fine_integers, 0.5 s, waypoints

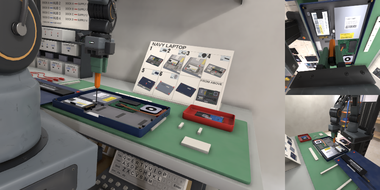R 422 197 150, 0 1 -100, 96 29 1, 18. Base. Camera -6 -317 257, 78 57 -27, 62 -78 12
42154,19690,15044,-18655,-25271,-136,1773,0,0,0

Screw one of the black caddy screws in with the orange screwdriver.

41822,19840,14732,-29020,-11994,-85,841,4,1,0
